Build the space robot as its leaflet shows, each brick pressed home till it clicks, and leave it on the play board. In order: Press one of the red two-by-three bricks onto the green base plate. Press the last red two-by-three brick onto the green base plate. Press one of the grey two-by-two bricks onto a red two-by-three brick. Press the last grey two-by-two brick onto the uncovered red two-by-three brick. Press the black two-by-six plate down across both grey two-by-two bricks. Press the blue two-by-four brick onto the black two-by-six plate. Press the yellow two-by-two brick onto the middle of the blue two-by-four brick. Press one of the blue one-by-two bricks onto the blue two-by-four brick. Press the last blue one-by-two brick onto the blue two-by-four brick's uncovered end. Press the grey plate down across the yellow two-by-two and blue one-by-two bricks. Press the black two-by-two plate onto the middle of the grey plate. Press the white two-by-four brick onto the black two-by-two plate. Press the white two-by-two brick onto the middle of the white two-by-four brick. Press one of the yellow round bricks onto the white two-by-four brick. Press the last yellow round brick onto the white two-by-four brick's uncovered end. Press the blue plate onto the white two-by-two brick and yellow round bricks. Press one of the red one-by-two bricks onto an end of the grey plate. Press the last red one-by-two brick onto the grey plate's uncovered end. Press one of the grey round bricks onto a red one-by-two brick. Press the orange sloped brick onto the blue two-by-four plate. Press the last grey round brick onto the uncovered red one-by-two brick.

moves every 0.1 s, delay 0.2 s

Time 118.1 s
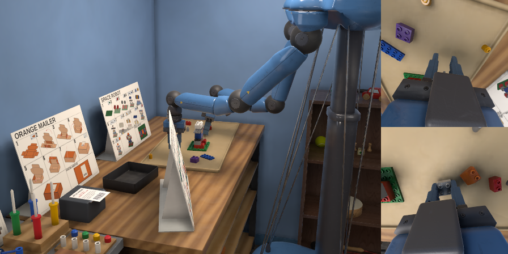C517 R520672799476597502508500600030e604623759 L481666715500600500402500520029e550601674

R493458464500503500500
R492457461500503500500
R491457460499502500500
R490460459499503500500
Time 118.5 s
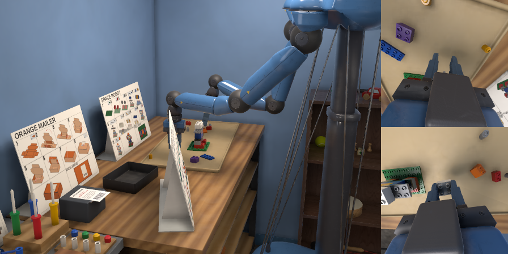C517 R517653784476597504512499599030e602623756 L481666714500600500402500520029e550601674

R489471455500503500500
R489482450500503499500
R490492455499503500500
R492501464499503500500
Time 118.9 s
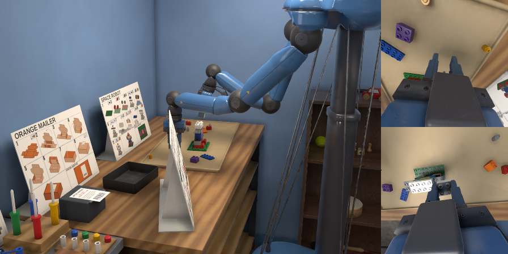C517 R512640764476597505517499599030e595622752 L481666715500600500402500520029e550601674

R495507479
R498509492
R500507499
hold
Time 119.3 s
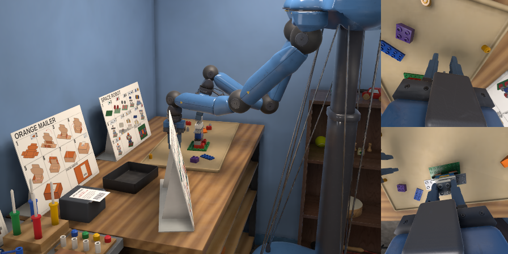C517 R509642753477597505519500598030e594621749 L481666714500600500402500520029e550601674

hold
hold
R501500500
R501501500
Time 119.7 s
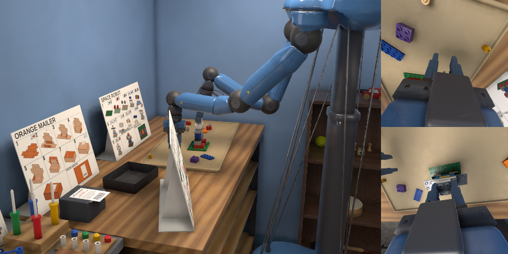C517 R509643754476597504519500598030e595621749 L481666715500600500402500520029e550601674

hold
R501501500
R500502500
R500502500
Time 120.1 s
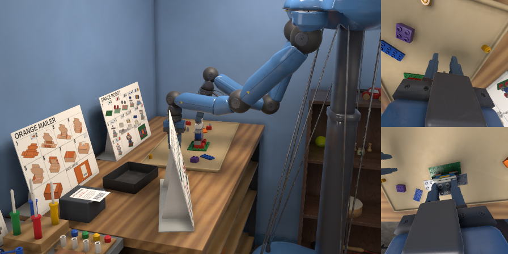C517 R510643754476597505519500598030e595622749 L481666715500600500402500520029e550601674

R500503500
R500505500
R500507500
R500509500
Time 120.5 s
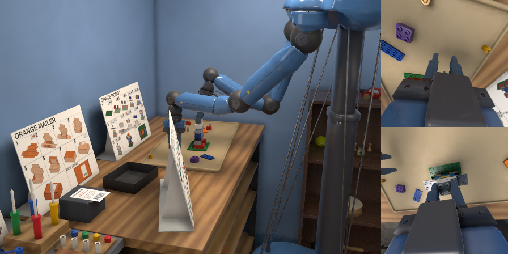C517 R510644754476597505519500598030e595622749 L481666714500600500402500520029e550601674

hold
hold
R500504500
R500501500500500499513
hold
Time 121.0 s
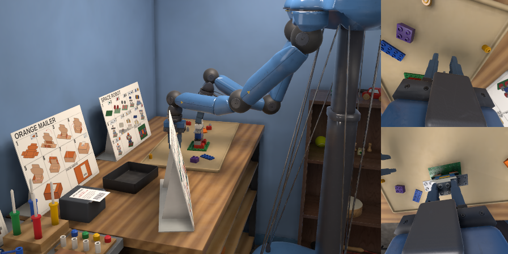C517 R510645754476597505519500598030e596622749 L481666714500600500402500520029e550601674

hold
hold
hold
hold
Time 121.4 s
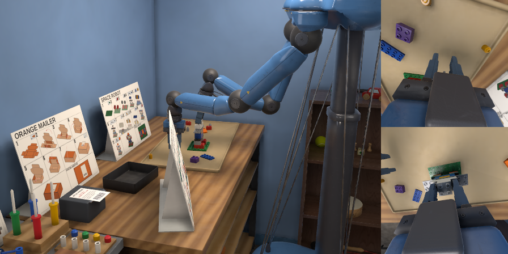C517 R510645754477597505519500598043e596622749 L481666714500600500402500520029e550601674

R500498500 L501500499
R500489500 L503500492500501500500
R500479502500500501500 L506500483500502500500
R498471509500500503500 L511501469500502500500
R496467520500500505487 L515501458500503500500
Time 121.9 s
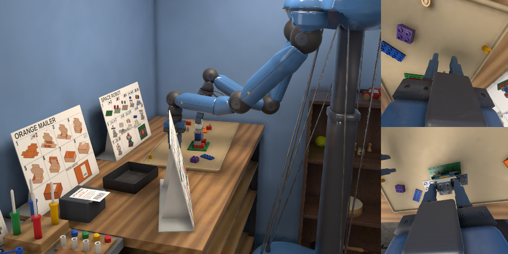C517 R509642754476597505519500598043e594621749 L482666712500600500402500521029e552603671

R493478538 L515501458500503500500
R491494553501500498500 L513501464500502500500
R490505561501500494500 L509502475
R490511562500500492500 L505502485499501499500
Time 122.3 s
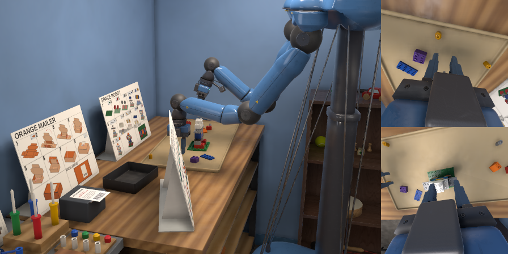C517 R507631766472596505519501598031e588619755 L488666695499600501403499524029e561613661

R492514560499500490500 L502501494
R493516557499500488500 L501500498
R495519547498500487500
R497521535497500487500
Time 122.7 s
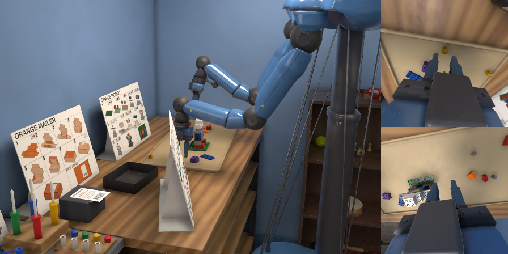C517 R504635790483598504519499598030e581614763 L489667690500600500403500526029e563614659

R499519519498500492500 L500499500
R500515506
R500509500
hold
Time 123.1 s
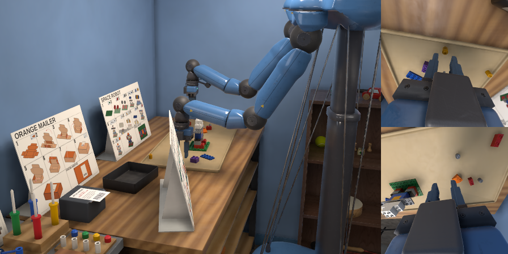C517 R503645806500600499519501598030e572607773 L489666690500600500403500526029e563614659

hold
hold
L500510500500497500500
L499520500500495500500
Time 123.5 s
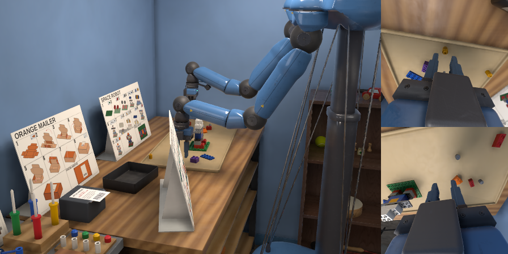C517 R503646806500600500519500598030e572607772 L490666689500600500403500526029e563614659

L500521500500496500500
L500515500
L500508500
L500502500
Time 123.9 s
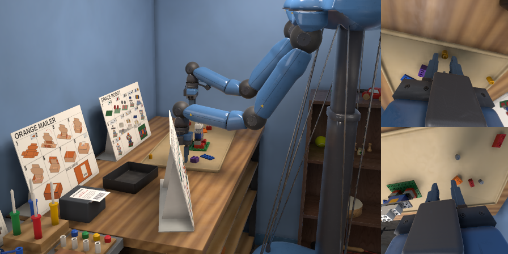C517 R502646806500600500519500598030e572607772 L489674690500600500402500521029e563614659

hold
L501500500500500500470
hold
hold
hold
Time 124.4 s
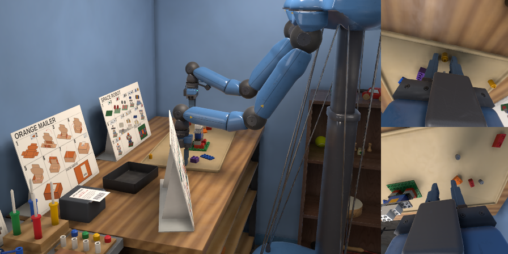C517 R502646806500600500519500598030e572607772 L489675690500600500402500520029e563614659

hold
hold
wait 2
R502499506 L500490501
R504499515 L502479506
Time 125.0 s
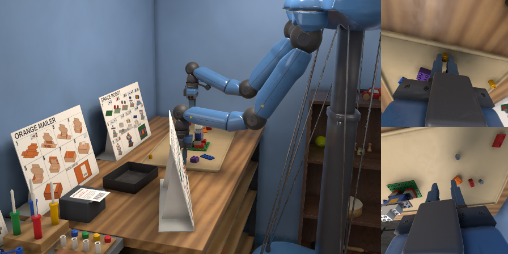C517 R502646806500600500519500598030e572607772 L490675690500600500402500521014e563614659

R507499528 L507471520
R509500537 L512466535500500500500
R509500538 L514462544
R507500533 L515462546
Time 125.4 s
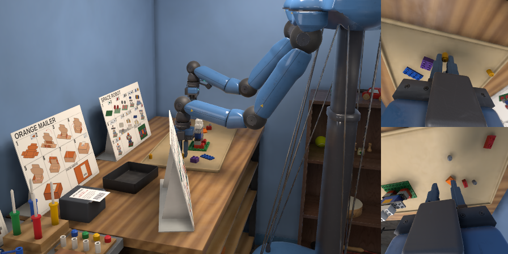C517 R505646815500600500519500598030e572606775 L491666695500600500402500520014e564614660

R505499522 L515462546
R503499512 L515462546501499500500
R501499505 L514462546502499502500
L514462546504500504500
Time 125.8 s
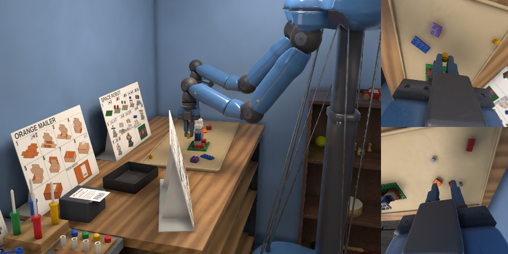C517 R508646828500600500519500598030e572603783 L499646719499600500402499520014e562609673

L514461547506500505500
L514461548507500506500
L514462548507500506500
L514464547506500504500
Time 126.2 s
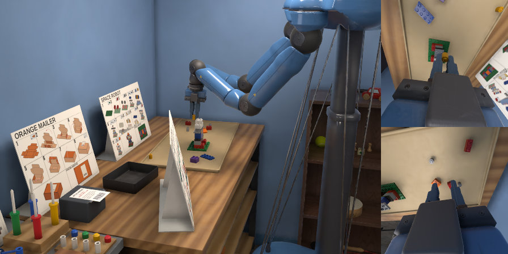C517 R508646828500600500519500598030e572603783 L506629739492599508402490519014e562604683

L514473545502500500500
L514489539498500496500
L511518525493500492500
L507543511489500491500
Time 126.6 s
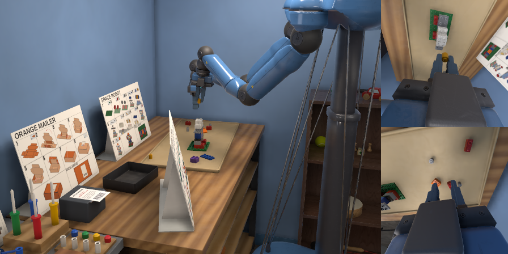C517 R508646828500600500519500598030e572603783 L512618759491599511402489519014e562595696

L503550503493500494500
L500545499498500498500
L500533498
L500520498
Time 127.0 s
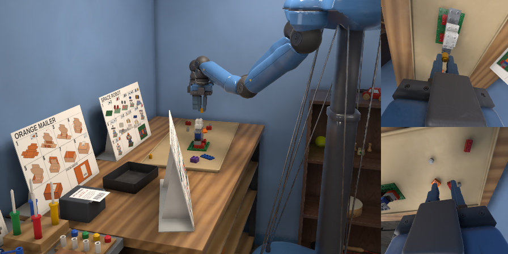C517 R508646828500600500519500598030e572603783 L514638762500600499402500519014e561591699

L500509499
hold
hold
L499501499
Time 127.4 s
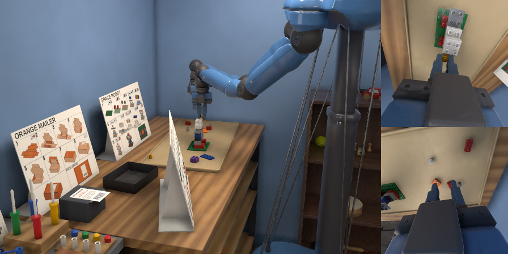C517 R508646828500600500519500598030e572603783 L514643762500600500402500519014e562593698

L499501497
L500501498
L500501499
L500502500
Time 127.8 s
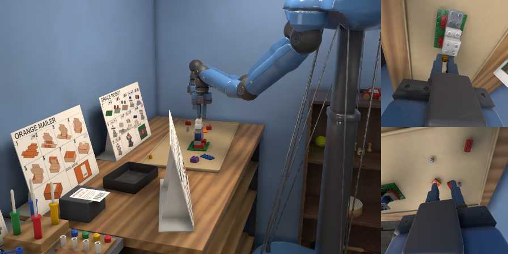C517 R508646828500600500519500598030e572603783 L514644761500600500402500519014e562593698

L500502500
L500504500
L500505500
L500504500
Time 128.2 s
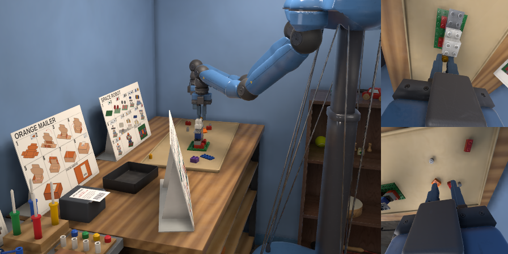C517 R508646828500600500519500598030e572603783 L513645761500600500402500519014e562593698

hold
hold
L500502500
L500501500500500500513
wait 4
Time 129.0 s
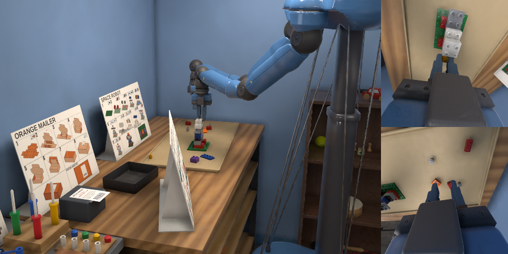C517 R508646828500600500519500598030e572603783 L513645761500600500402500519014e562593698

hold
L500498499
L501490499
L500482499500501500500
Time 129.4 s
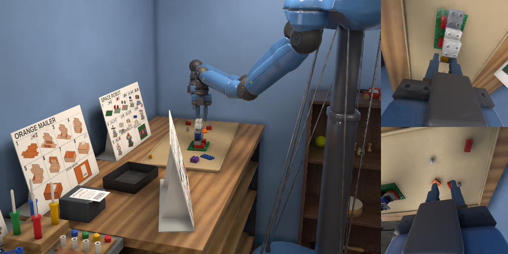C517 R508646828500600500519500598030e572603783 L513645761500600500402500519027e562593698

L493480494499505500500
L484483485497510501500
L470491474494519502500
L459498464491527503500
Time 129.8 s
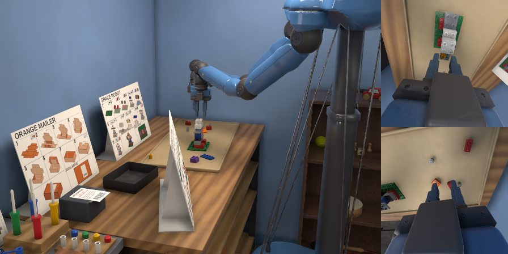C517 R508646828500600500519500598030e572603783 L510637758499600498404500527027e560592697

L453504459491530505500
L452508459492530506500
L453515460492530506500
L454522462493529507500
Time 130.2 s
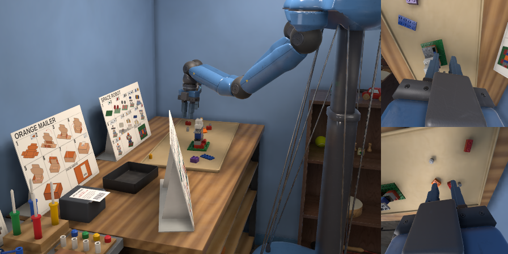C517 R508646828500600500519500598030e572603783 L493638744491599489420500561027e554590694

L457528464495528508500
L457531465496527509500
L457531467497527509500
L459531468497527509500
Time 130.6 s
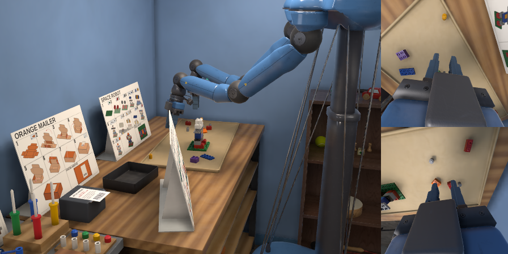C517 R508646828500600500519500598030e572603783 L473648727475596487454500589027e550593686

L463528471498524509500
L469524476499520507500
L478516484500514505500
L487509492501508504500
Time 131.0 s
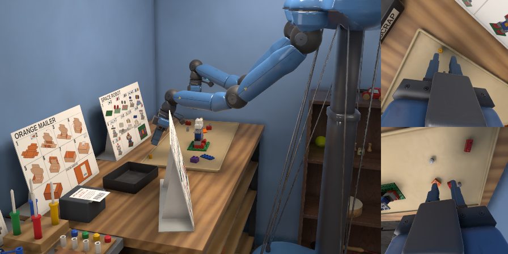C517 R508646828500600500519500598030e572603783 L454663713459591496493501600027e546597675

L495504497501504502500
hold
hold
L500500500
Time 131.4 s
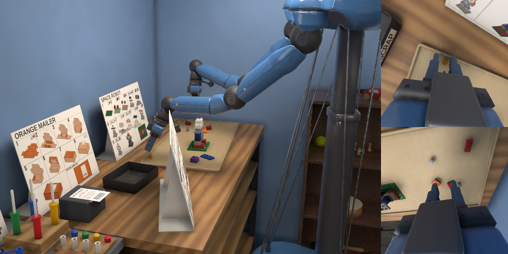C517 R508646828500600500519500598030e572603783 L450665710456590501501500600027e545597673

hold
L500501500
L502508502500501500500
L504515505500502500500
L503517504
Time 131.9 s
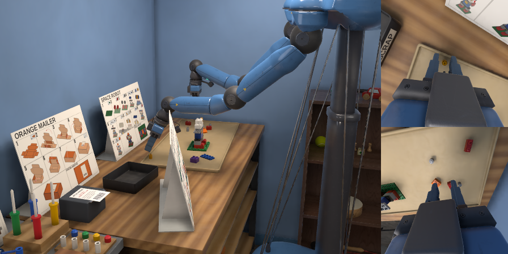C517 R508646828500600500519500598030e572603783 L450667711456590501502500600027e545596674

L501514501
L500507500
L500502500
hold
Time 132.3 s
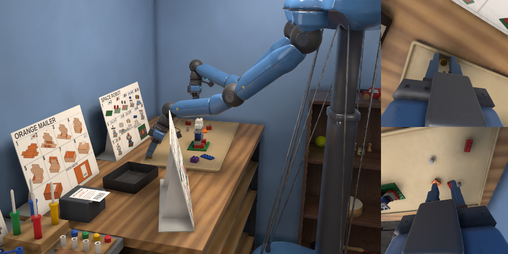C517 R508646828500600500519500598030e572603783 L451672712456590501503500600027e543594675

L501499500500500500473
hold
hold
L500500500
hold
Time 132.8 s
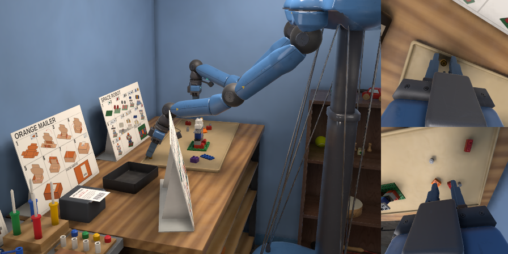C517 R508646828500600500519500598030e572603783 L451673712456590501503500600027e543594675

hold
hold
hold
L500490500
L503479502500498500500
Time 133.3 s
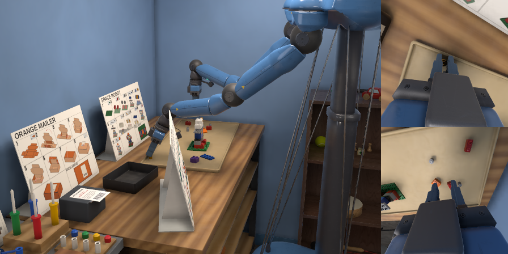C517 R508646828500600500519500598030e572603783 L451673712456590501503500600014e543594675

L514471507500490500500
L526467514500482500500
L538469521499474500500
L547475526499467500500
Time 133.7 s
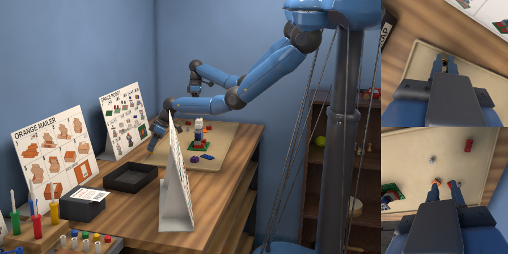C517 R508646828500600500519500598030e572603783 L455663714456590497493499600014e550600676

L551478529499464500500
L551478529500464500500
L551477529500464499500
L551478528499464499500
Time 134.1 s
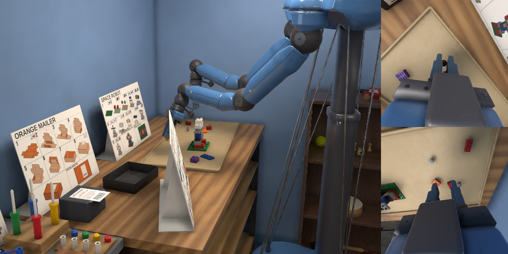C517 R508646828500600500519500598030e572603783 L476652725462590477447499585014e557599686

L552477528499465499500
L550478528500466500500
L542483525502471501500
L532489519503478501500
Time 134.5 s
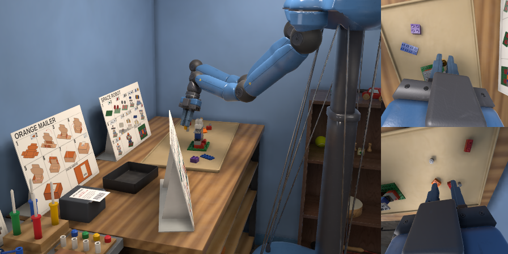C517 R508646828500600500519500598030e572603783 L498642737479590461411500546014e560591699

L519499511500487500500
L509507504498494498500
L503506501
L500502500500500499500
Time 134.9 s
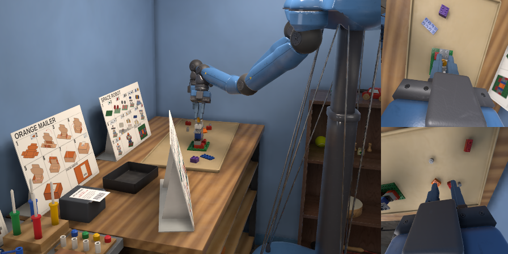C517 R508646828500600500519500598030e572603783 L510639744489590458402498521014e561588703

hold
hold
hold
hold
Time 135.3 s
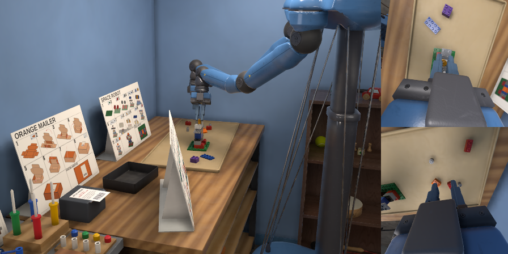C517 R508646828500600500519500598030e572603783 L510640744492590457402500519014e561586704

L501501501
L501502502
hold
L500501500
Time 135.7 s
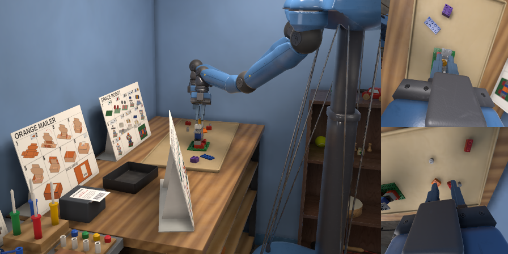C517 R508646828500600500519500598030e572603783 L510641744492590457402500519014e561586704

L500502500
L500503500
L500504500
L500507499
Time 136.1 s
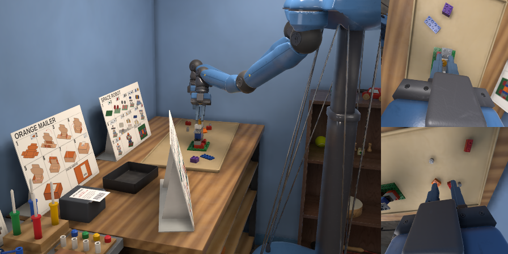C517 R508646828500600500519500598030e572603783 L510641745492590457402500519014e561585704

hold
hold
R499501501
hold
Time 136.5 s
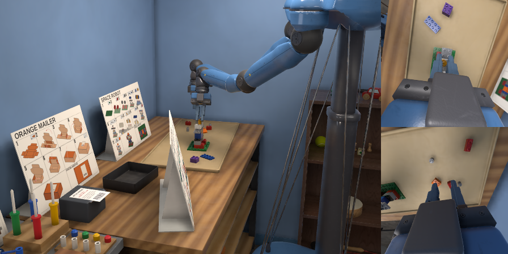C517 R508646828500600500519500598030e572603783 L510641745491590457402500519014e561585704

L500506499
L500502500
L500498500
hold
L501498500
hold
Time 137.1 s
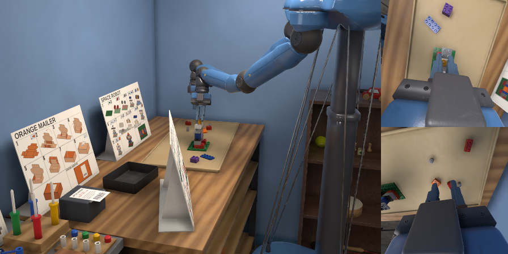C517 R508646828500600500519500598030e572603783 L510641745492590457402500519014e561585704

L501499499
hold
hold
hold
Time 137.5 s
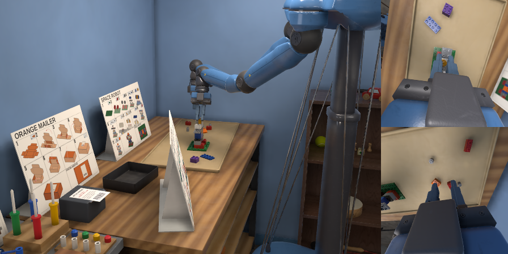C517 R508646828500600500519500598030e572603783 L511641745492590457402500519014e561585704

L500501500
hold
L501501500
L500501499
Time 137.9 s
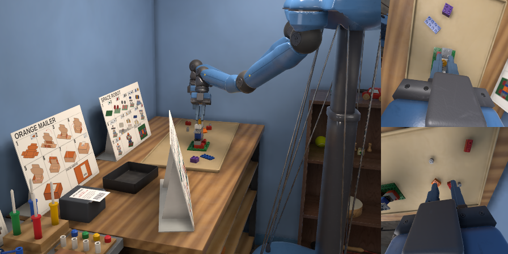C517 R508646828500600500519500598030e572603783 L510641745492590457402500519014e561585704

L501501500
hold
L501501501
L500501501
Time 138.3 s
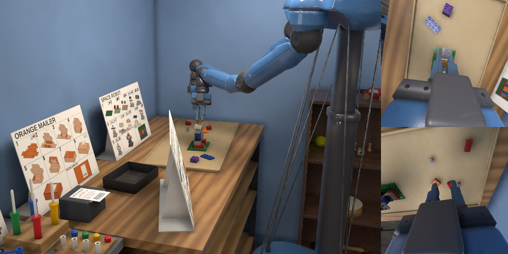C517 R508646828500600500519500598030e572603783 L511641745492590457402500519014e561586704

L499501501
L499501500500500500500
hold
L500501498
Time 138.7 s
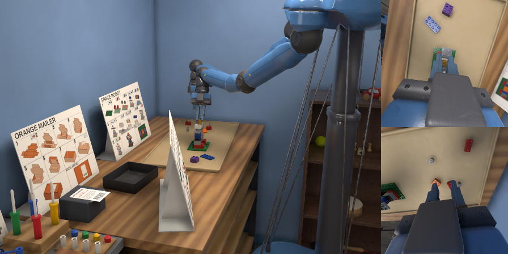C517 R508646828500600500519500598030e572603783 L510641745492590457402500519014e561585705

L500501499
hold
L501503500
L501505500
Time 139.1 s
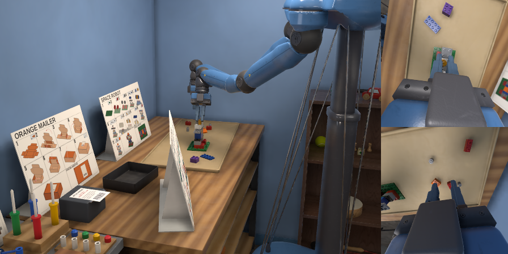C517 R508646828500600500519500598030e572603783 L510642745492590457402500519014e561585704

hold
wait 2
L500501500500500500513
hold
hold
